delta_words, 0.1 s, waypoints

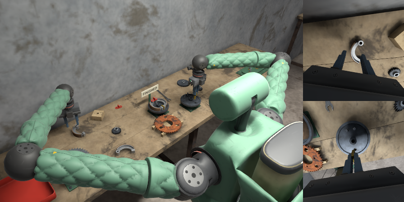R 274 833 1217, -1 100 1, 74 0 67, 6. L -433 887 990, 0 100 0, 93 0 37, 44. Camera 1777, 0 59 80, 100 0 0

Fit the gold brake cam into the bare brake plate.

R right 10 down 15 away 2 tipaway 0 close 5 L left 1 down 1 tipaway 0
